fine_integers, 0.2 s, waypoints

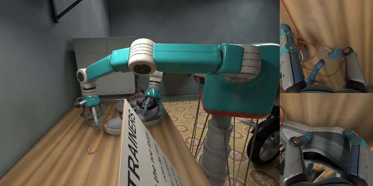R 370 195 55, 8 39 -92, -99 15 -3, 86, tips 0 -54 124, 60 0 123, 0 46 123, -58 0 124. L 623 314 47, 0 2 -100, 69 72 1, 16, tips 0 15 111, 97 0 108, 0 -15 111, -96 0 109. Base. Camera 207 803 364, 31 -90 -30, -95 -32 -3
36988,19455,5535,-18324,21091,3492,8585,0,-5367,12364,5975,0,12321,0,4558,12312,-5761,0,12367,62264,31432,4677,-11682,-29059,-236,1617,0,1462,11099,9651,0,10832,0,-1496,11130,-9588,0,10890,0,0,0

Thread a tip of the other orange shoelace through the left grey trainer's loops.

36984,19490,5478,-18325,21076,3604,7107,100,-2267,11964,775,300,11321,1200,158,10612,-2360,400,12067,62273,31441,4670,-11681,-29060,-235,1614,0,1454,11098,9563,0,10907,0,-1553,11095,-9569,0,10870,20,-1,1
